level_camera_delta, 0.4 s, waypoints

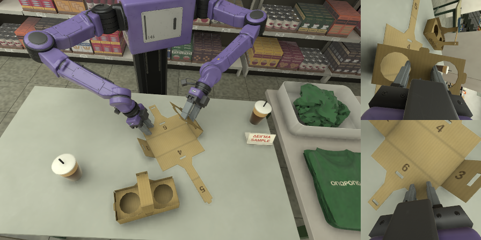R -91 748 482, 47 88 -8, -16 0 -99, 30. L 71 642 471, -42 56 -72, -53 -79 -30, 52. Base. Camera 767, 6 81 58, 100 -7 0

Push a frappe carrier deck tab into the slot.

R500504499500500500501 L467519482516500471490
